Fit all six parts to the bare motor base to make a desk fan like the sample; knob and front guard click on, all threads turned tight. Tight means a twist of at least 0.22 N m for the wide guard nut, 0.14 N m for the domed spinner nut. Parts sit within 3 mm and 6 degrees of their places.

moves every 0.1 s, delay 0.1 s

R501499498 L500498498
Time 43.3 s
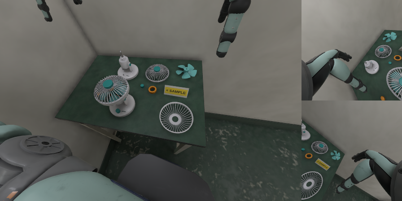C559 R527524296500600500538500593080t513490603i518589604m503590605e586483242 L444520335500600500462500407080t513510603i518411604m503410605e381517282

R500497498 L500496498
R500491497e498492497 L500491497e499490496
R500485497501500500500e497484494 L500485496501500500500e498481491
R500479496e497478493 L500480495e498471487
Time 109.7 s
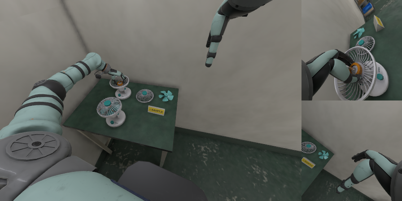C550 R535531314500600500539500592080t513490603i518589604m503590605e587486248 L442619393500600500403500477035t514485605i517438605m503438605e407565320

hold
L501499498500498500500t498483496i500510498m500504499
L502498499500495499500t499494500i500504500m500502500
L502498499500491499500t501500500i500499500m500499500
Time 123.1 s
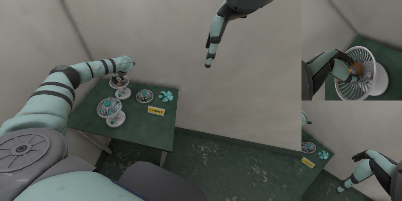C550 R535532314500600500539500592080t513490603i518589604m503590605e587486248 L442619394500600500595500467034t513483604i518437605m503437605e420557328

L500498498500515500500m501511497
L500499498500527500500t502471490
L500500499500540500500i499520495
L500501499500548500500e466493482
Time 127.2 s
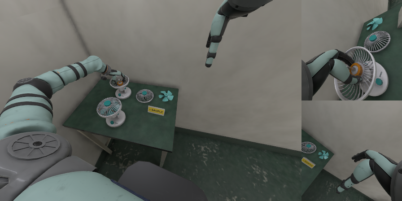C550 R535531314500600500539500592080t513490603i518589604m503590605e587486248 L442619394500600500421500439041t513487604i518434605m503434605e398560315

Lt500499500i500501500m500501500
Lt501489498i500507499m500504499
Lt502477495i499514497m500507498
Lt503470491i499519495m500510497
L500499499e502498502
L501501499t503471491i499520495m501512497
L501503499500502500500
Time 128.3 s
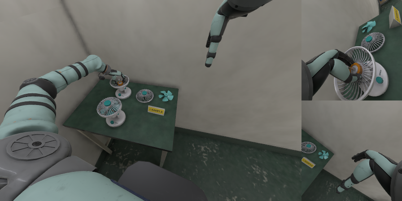C550 R535531314500600500539500592080t513490603i518589604m503590605e587486249 L442619395500600500412500453033t516484604i517438605m503438605e401562317

L501503498499515500500
L501503498499508500500
L501503499500497501500t493472491
L500502498500488501500
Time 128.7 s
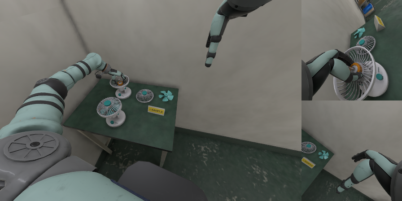C550 R535531314500600500539500592080t513490603i518589604m503590605e587486249 L442620395500600500404500473032t520483604i516438605m503439605e407564320

L500502498500486500500t491471490
L500501499500487500500
L500500500500492500500
L500500500500496500500
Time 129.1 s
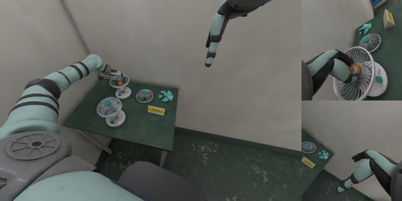C550 R535531314500600500539500592080t513490603i518589604m503590605e587486249 L443620394499600500411499454033t514483604i517439605m503437605e401562318

hold
hold
hold
L500499500500498500500t499485497i500509498m500506498
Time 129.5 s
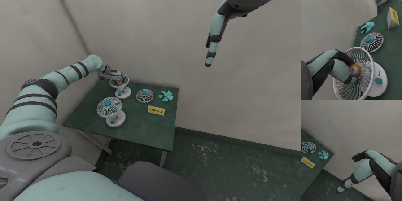C550 R535531314500600500539500592080t513490603i518589604m503590605e587486249 L443620394500600500413500451033t511484604i517439605m503437605e401562317

L500499501500495500500t501500500i500501500m500501500
L500498502500491499500t500501500i500499500m500499500
L500497502500488499500t500501500i500498500m500498500
L500497501500490500500i499498500m500497500
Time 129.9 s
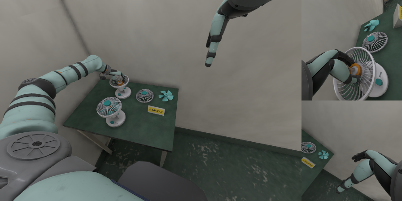C550 R535531314500600500539500592080t513490603i518589604m503590605e587486248 L442619395500600500418500443037t512487604i518438605m503437606e400561316

L500497500500495500500t500501500i499497500m500497500
Lt500503500i500495500m500496500
Lt501502500m500498500
hold
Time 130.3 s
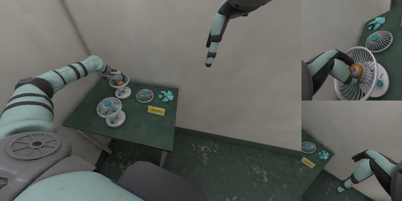C550 R535531314500600500539500592080t513490603i518589604m503590605e587486248 L443619395501600499422500437044t512490604i517434605m503433605e399560315

Lt501499500
hold
hold
L500499498
L499499498
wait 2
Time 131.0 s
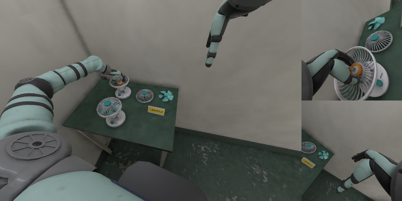C550 R535531314500600500539500592080t513490603i518589604m503590605e587486248 L442619395501600499422500437044t513489604i518432605m503432605e398560315

hold
Lt500495500i500505500m500505500
hold
Lt500495500i500505500m500505500
Lt500501500i500505500m500505500
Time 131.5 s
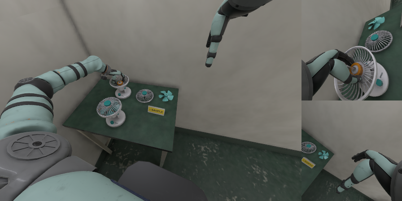C550 R535531314500600500539500592080t513490603i518589604m503590605e587486248 L442619395501600499422500437038t513487605i518436605m503436605e398560315

Lt500501500i501500500m500506500
Lt500494499i500504499m500502499
Lt501481497i500510498m500504498
Lt502476495i499513497m500505498
Lm501506498
L501500499t502477495i499515497m501508498
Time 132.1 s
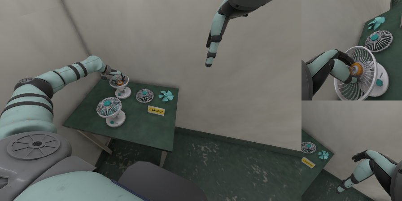C550 R535531314500600500539500592080t513490603i518589604m503590605e587486248 L442619395501600499422500437034t512485604i518438605m503439605e398560315

L501502499501501501500t502477494
L501502499501504501500t502475493i500516496m500509497
L501502499500513500500t503472491i500518495m500509497
L501503499499523500500t502470490i499520494m500510497
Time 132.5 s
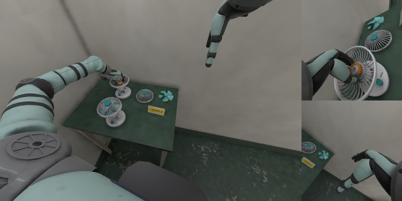C550 R535531314500600500539500592080t513490603i518589604m503590605e587486249 L442620396500600500421500439034t513485604i518438605m503439605e399560316

L501503499499527500500
L502503498500524500500t497470491
L502503497500518501500
L502502497500512501500t492471491i501521494m502507498
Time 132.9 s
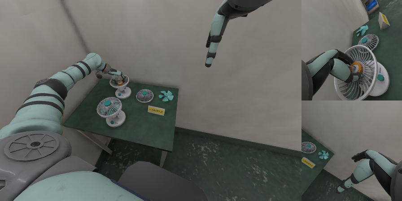C550 R535531314500600500539500592080t513490603i518589604m503590605e587486248 L442620396501600500405500469032t520484604i516437605m502441604e407565320

L501502497500503500500
L501502497500492500500t490471490e492497496
L501502498500486500500
L500501498500487500500t491471490m502510497
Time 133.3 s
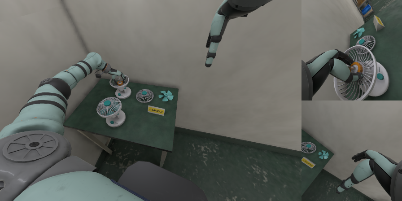C550 R535531314500600500539500592080t513490603i518589604m503590605e587486248 L442620396500600500404500471032t519484604i518438605m502440605e408564321

L500500499500490500500
L501499500500494500500t495471491i499519495
hold
hold
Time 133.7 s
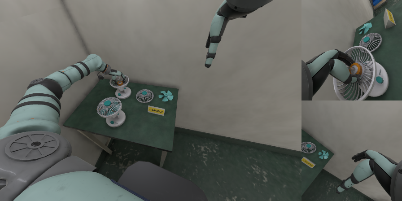C550 R535531314500600500539500592080t513490603i518589604m503590605e587486249 L442620396500600500410500456034t512485604i518439605m504439605e403563319

L501499499
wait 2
L501498499t499484497i499509498m500506499
Lt500499500i500499500m500500501
L501497499t500501500m500499500
L501493499t500501500i500498500m500498500
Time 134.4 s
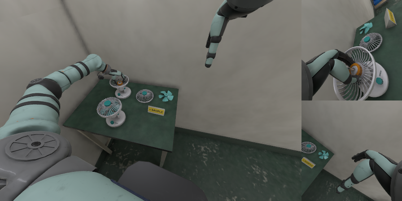C550 R535531314500600500539500592080t513490603i518589604m503590605e587486248 L442620395500600500410500456035t511487604i518439605m504438606e403563318

L501478498500500500500t499501500i500498500m500498499
L505464497t499502500i500497500m500497500
L520464495500499500500t500503500i500495500m500496500
L535473494t501502500
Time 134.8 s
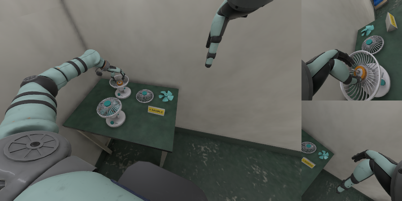C550 R535531314500600500539500592080t513490603i518589604m503590605e588486248 L443612395500600500410500456040t511489604i518437605m504436605e401558317

L545490493t501500500
L550506492500499500500t501499500
L551514492e518506511
L550514492t501499500
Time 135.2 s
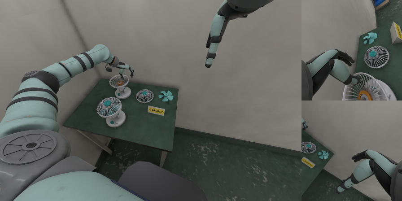C550 R535531314500600500539500592080t513490603i518589604m503590605e587486248 L461607392499600499411499454045t512490604i518433605m504433605e405557321

L550514492501499499500
L550515491
L550515491
L550515492500499500500
